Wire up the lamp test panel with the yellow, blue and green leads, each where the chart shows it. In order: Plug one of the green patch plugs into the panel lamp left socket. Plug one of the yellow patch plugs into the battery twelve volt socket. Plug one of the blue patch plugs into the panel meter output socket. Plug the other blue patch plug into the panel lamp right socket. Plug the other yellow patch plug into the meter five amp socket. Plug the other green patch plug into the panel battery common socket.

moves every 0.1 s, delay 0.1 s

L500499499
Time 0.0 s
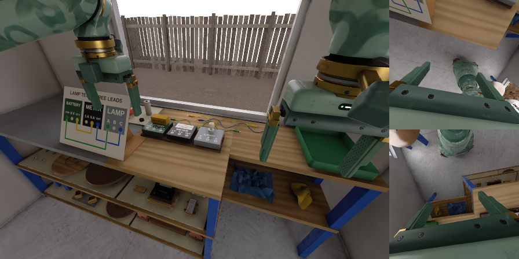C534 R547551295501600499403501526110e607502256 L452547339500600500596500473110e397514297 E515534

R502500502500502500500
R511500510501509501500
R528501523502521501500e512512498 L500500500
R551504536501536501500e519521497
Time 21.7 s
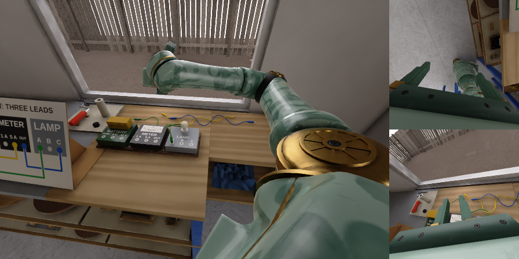C541 R469563385469551580595522523023e556551352 L381545227500600500562500578110e398512159 E448541

R503517518487505511500
R503518517488506511500
R503518517488507511500
R502518517488507511503
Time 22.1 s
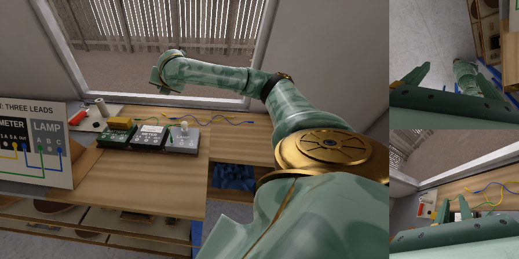C541 R470571392466560572591541510023e560551351 L381545227500600500562500578110e398512159 E448541

R502517516489508511500
R502517515489509510500
R502517514489509510500
R501517514489509509500
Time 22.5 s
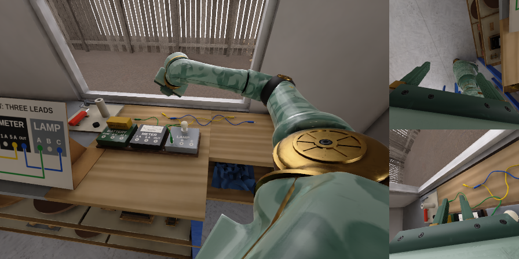C541 R471579400464567565583555490026e561553351 L381545227500600500562500578110e398512159 E448541

R501516513489510509500
R501515512489511509500e495501501
R502516512489511508500
R501515511489510508500
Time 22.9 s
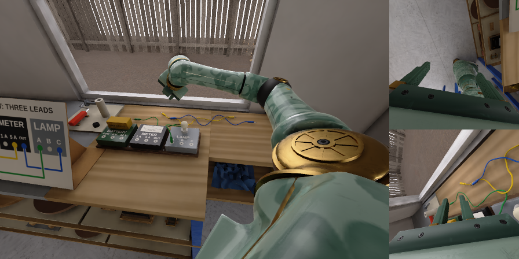C541 R471587406464573559572562467026e559554351 L381545227500600500562500578110e398512159 E448541

R501516510488511508500
R501515510488511507500
R501514509488511507500
R501514508488511507500
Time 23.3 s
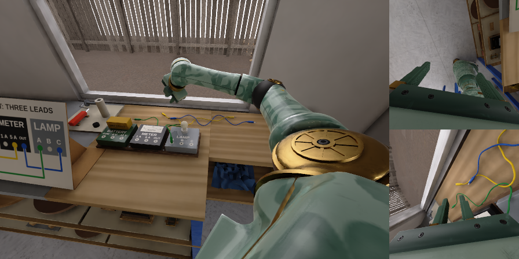C541 R471594411465578551557561446026e556556351 L381545227500600500562500578110e398512159 E448541

R500514507487511507500
R500514507487511507500
R500513506488510507500
R500513505488510506500
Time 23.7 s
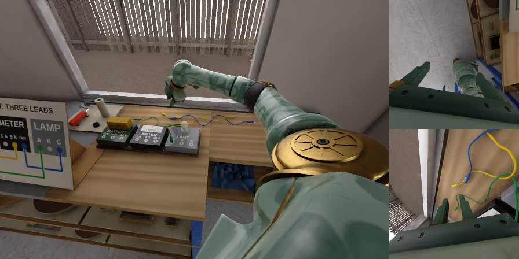C541 R471601414464584541540554426026e551558352 L381545227500600500562500578110e398512159 E448541

R499513505487510506500
R499512504487510507500
R499513504487510507500
R500513503486510506500
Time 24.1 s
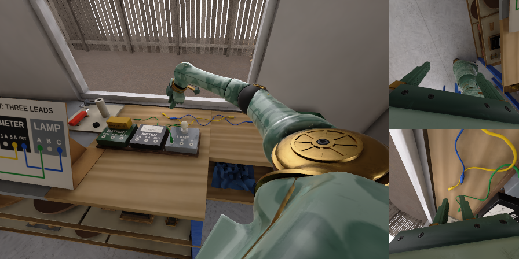C541 R471607417461587530523541411026e546560352 L381545227500600500562500578110e398512159 E448541

R499512502486510506500
R498512502487510506500
R498513502488509505500
R498513502490507505500
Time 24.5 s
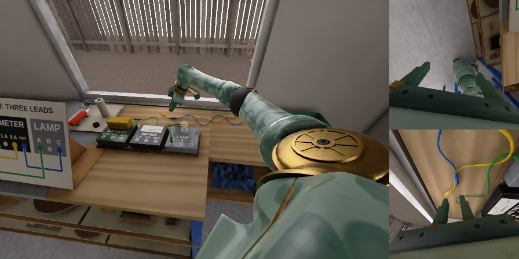C541 R470612418457588518505522403026e539562351 L381545227500600500562500578110e398512159 E448541

R499509501493505503500
R500506501496503502500
R500503500
hold
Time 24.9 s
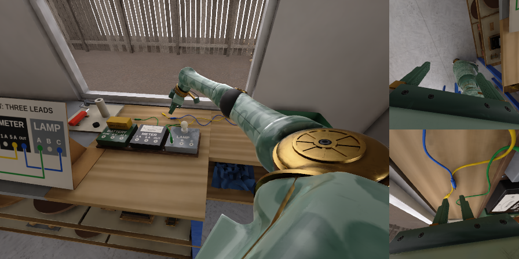C541 R469617419453588511496511401026e532562351 L381545227500600500562500578110e398512159 E448541

hold
hold
R502502500
R503507500
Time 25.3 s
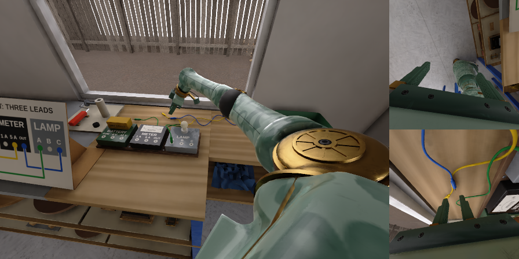C541 R469617419453588511496511401026e532563351 L381545227500600500562500578110e398512159 E448541

R504513499
R505517499
R504517499
R502515500
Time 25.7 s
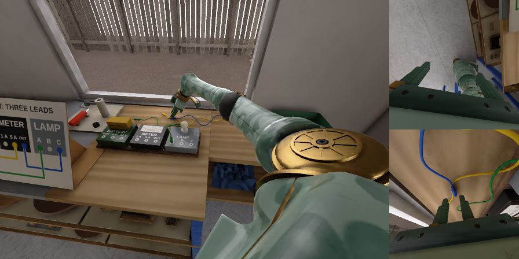C541 R471624419453588511496511401026e532565350 L381545227500600500562500578110e398512159 E448541

R501512500
R501509500
R501506499
R501503499
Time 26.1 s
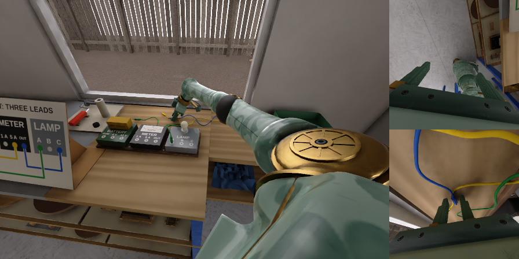C541 R471628419453588511496511401026e529567349 L381545227500600500562500578110e398512159 E448541

R501503500
hold
hold
hold
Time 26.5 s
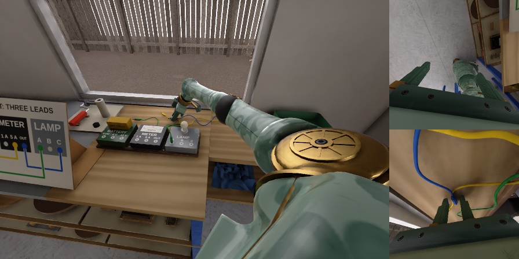C541 R471628419453587511496511401026e529567349 L381545227500600500562500578110e398512159 E448541

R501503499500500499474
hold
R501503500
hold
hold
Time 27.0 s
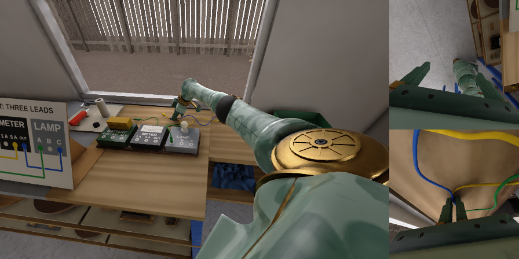C541 R471629419453588511496510401009e529567349 L381545227500600500562500578110e398512159 E448541

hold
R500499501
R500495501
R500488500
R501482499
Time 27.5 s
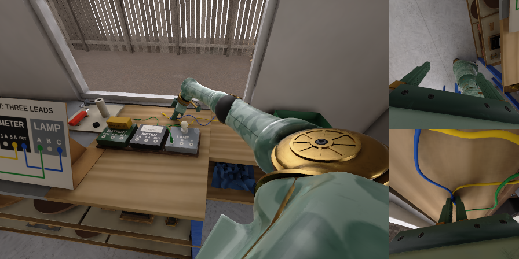C541 R471628419454588511496511401009e529566349 L381545227500600500562500578110e398512159 E448541

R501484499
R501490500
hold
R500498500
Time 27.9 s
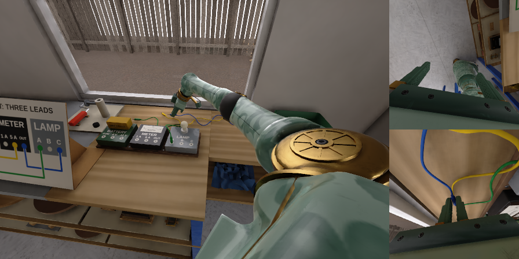C541 R472622419454588511496511401003e533565350 L381545227500600500562500578110e398512159 E448541

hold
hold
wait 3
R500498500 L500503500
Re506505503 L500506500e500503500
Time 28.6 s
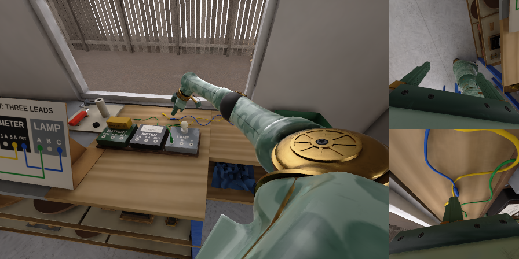C541 R471622419454588511496511401000e533565350 L381545227500600500562500578110e398512159 E448541

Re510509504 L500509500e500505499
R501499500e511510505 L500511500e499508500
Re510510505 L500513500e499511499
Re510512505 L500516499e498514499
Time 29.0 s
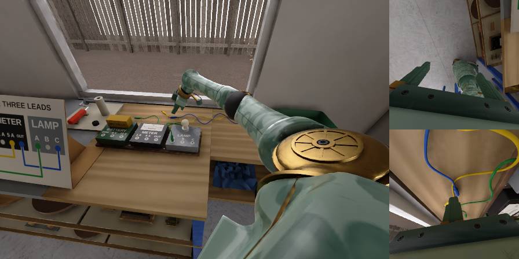C541 R473618418454588511496511401000e537564350 L382545226500600500562500578110e399511157 E448541

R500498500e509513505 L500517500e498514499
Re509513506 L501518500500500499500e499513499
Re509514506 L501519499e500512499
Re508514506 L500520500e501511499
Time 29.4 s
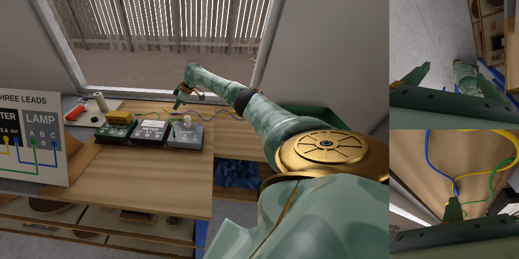C541 R476610415454588511496511401000e544561351 L385545223500600500562500578110e402509155 E448541

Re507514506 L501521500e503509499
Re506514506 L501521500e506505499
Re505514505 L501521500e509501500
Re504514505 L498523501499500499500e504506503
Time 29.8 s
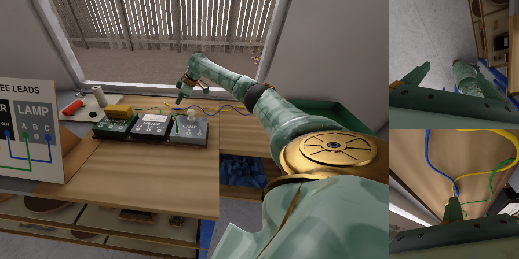C541 R481598412454588511496511401000e552558350 L389544220500600500562500578110e409502150 E448541

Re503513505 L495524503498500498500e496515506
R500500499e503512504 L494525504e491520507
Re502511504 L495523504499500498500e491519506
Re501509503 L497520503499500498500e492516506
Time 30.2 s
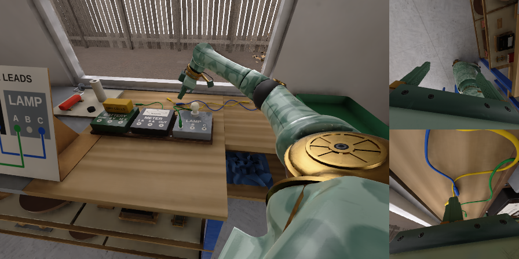C541 R484591409454588511496511401000e557555349 L391546219502600498562500578110e410500150 E448541

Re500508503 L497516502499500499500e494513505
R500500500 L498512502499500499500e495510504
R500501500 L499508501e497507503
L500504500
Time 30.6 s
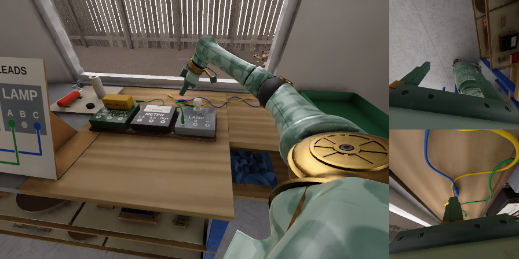C541 R486586407454588511496511401000e559553349 L392549218505600497562500578110e410500150 E448541

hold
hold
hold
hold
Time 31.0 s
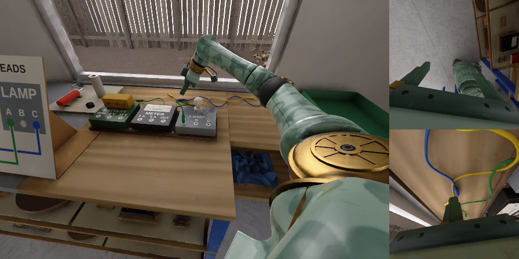C541 R486585407454588511496511401000e560553349 L392549218505600497562500578110e410500150 E448541

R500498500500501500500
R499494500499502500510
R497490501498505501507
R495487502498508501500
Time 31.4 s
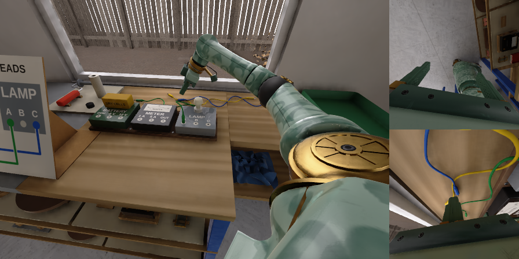C541 R486584407454588511494510401010e559552349 L392549218505600497562500578110e410500150 E448541

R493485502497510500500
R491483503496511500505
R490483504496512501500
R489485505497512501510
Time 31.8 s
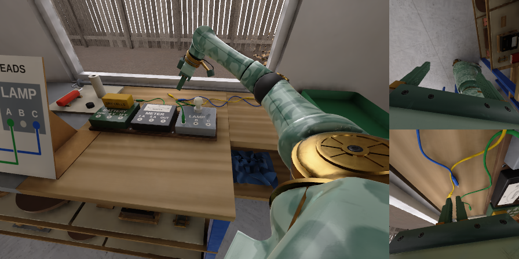C541 R483578408455588514480505402010e555550350 L392549218505600497562500578110e410500150 E448541

R489488506498512501500
R488490506498513501504
R489494507498513501500
R489497507499512501500
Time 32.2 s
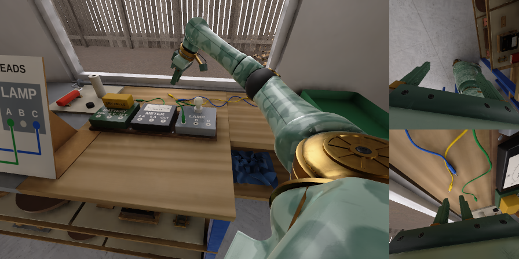C541 R478572411457588519462501408024e548547351 L392549218505600497562500578110e410500150 E448541

R490501507499513500500
R491505507500513500500
R492511507500513500500
R494514507500513500503
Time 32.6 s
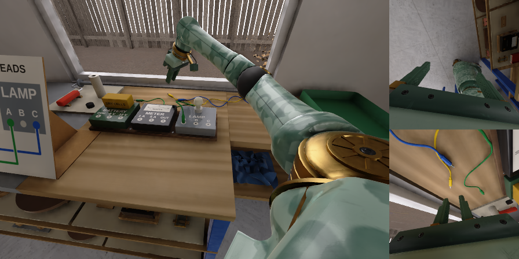C541 R473573414461588526445500417024e543547351 L392549218505600497562500578110e410500150 E448541

R496515505500511500500
R499514504501509500500
R500510503501506500500
R500507502500503500503
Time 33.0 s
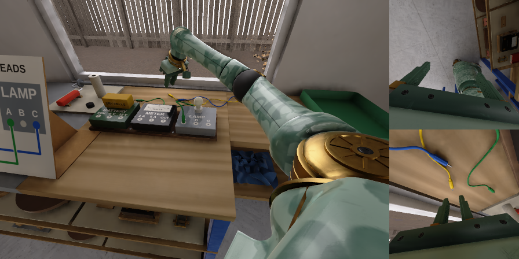C541 R471579417466588532431500427024e540549351 L392549218505600497562500578110e410500150 E448541

hold
hold
hold
hold
hold
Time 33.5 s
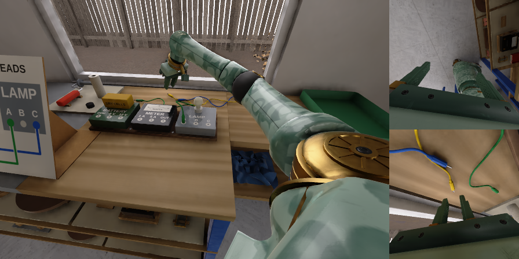C541 R471581418467588533429500429027e540550350 L392549218505600497562500578110e410500150 E448541

R501502499500501500500
R502506498
R503512497500501500500
R503517497500502500500
R502517498
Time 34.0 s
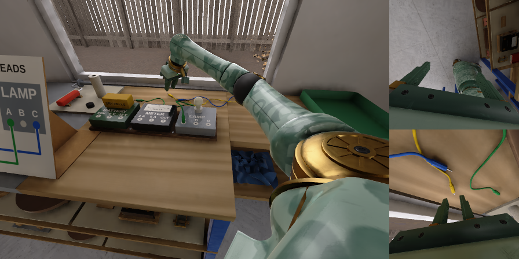C541 R472584417467588533428500430027e542551350 L392549218505600497562500578110e410500150 E448541

R501515499
R501512499
R501509499
R500505500
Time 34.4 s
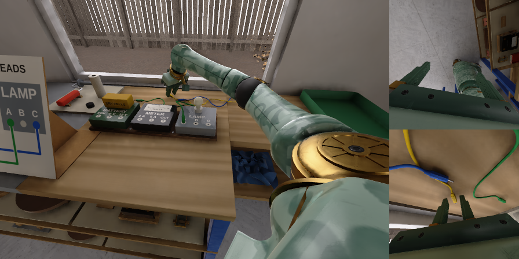C541 R472591416468588534428500431027e543554350 L392549218505600497562500578110e410500150 E448541

R500502500
R500502500 L500500500
hold
R500502500500500500473
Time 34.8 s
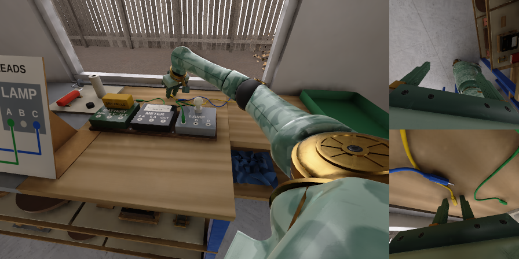C541 R472593416468588534428500431027e543555350 L392549218505600497562500578110e410500150 E448541

hold
hold
hold
hold
hold
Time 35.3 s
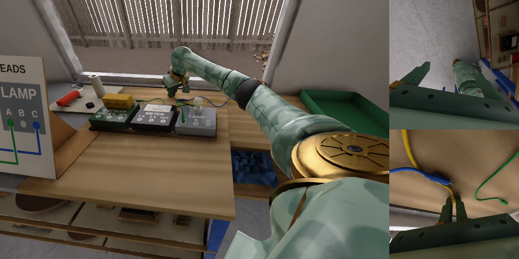C541 R472593417468588534427501431010e543555350 L392549218505600497562500578110e410500150 E448541

R499499499
R499496499
R499489499501499499500
R498482498502498497500
R497480496504496494500
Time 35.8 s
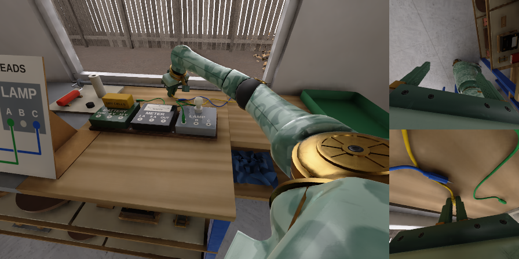C541 R472591416468588534428501431010e543554350 L392549218505600497562500578110e410500150 E448541

R495481495506494490500
R494482493507492488500
R494483492508491487500e490489500
R494484491509491486500
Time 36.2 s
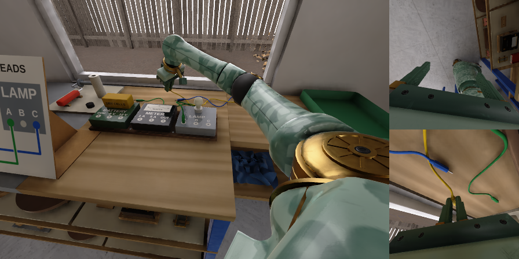C541 R470583414477589539435516425010e539550350 L392549218505600497562500578110e410500150 E448541

R494485490509491486500
R493486489509490487500
R493485488510490487500
R493486487510490488500
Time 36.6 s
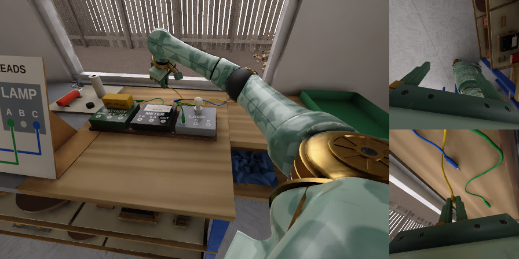C541 R467576410488586549452538421010e535547350 L392549218505600497562500578110e410500150 E448541

R492486486509490488500
R491486485509490488500
R491486485509490488500
R491487484509489488500
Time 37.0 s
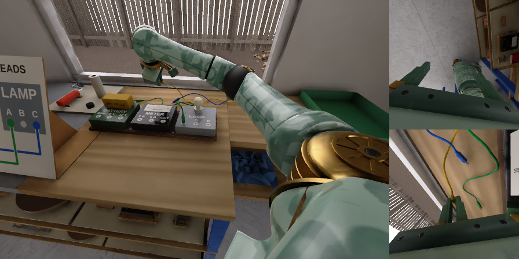C541 R463570404495580560474557422010e533546350 L392549218505600497562500578110e410500150 E448541

R491488483509489489500
R490488482509489489500
R490488482508489489500
R490489482508488489500
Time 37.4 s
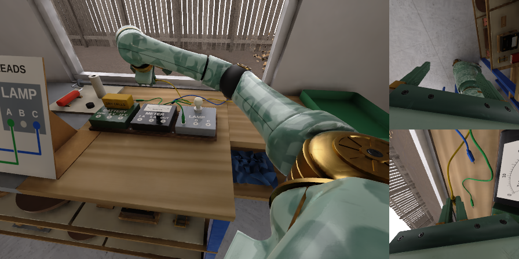C541 R459565397497571570497570429010e530545350 L392549218505600497562500578110e410500150 E448541

R490490482508488489500
R490491481507488489500
R489492481507488489500
R490492481507488489500
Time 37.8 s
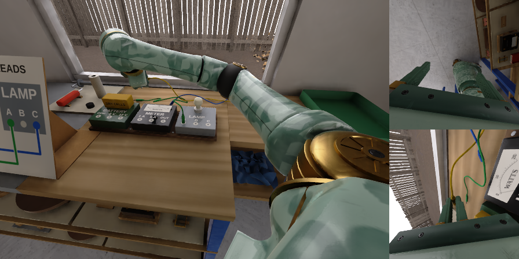C541 R454561389495563577522576439010e528544349 L392549218505600497562500578110e410500150 E448541

R490493481506488489500
R490494481506488489500e495495499
R490495481506488489500
R490495481505488489500
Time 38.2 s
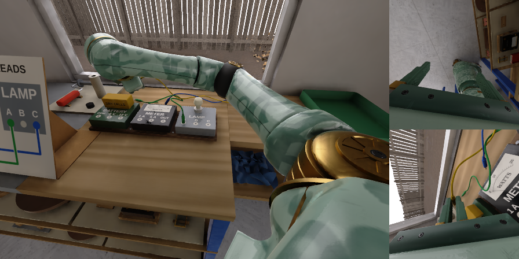C541 R450558381490556582545576453010e525543348 L392549218505600497562500578110e410500150 E448541

R490496481504488489500
R491498482505488488500
R491499483505488488500
R492500483504488488500
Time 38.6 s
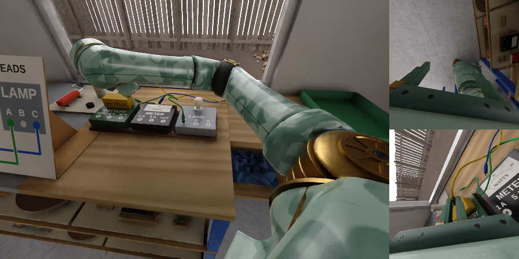C541 R445557373484552584565569469010e522542348 L392549218505600497562500578110e410500150 E448541

R492500484504488488500
R492501484504489487500
R493503485504489487500
R494505487504489487500
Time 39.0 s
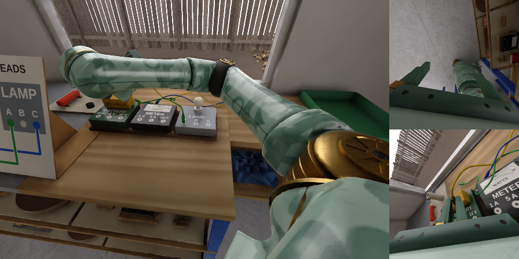C541 R442557366479551583581557486010e519541347 L392549218505600497562500578110e410500150 E448541

R494506488504489487500
R494506489505490486500
R495507490505490486500
R496509492505490486500
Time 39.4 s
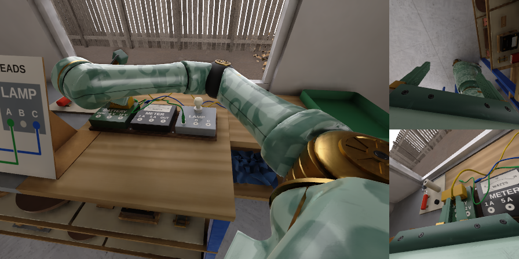C541 R439560360475550583592539504010e517542346 L392549218505600497562500578110e410500150 E448541

R497511493505491486500
R497512495505491486500
R498513496505491486500
R499514498504492488500
